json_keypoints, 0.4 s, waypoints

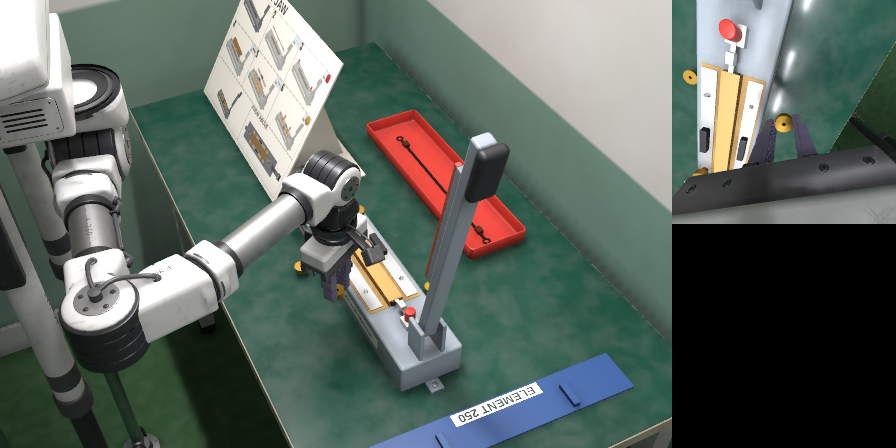R 561 -189 106, 0 1 -100, -77 -64 -1, 24. Base. Camera 359 -1028 1055, 17 71 -69, 96 -27 -3
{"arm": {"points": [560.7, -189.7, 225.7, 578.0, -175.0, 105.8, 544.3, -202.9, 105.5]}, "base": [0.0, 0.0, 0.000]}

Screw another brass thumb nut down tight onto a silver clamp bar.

{"arm": {"points": [587.1, -183.0, 241.2, 588.9, -163.4, 121.3, 586.6, -201.0, 121.0]}}
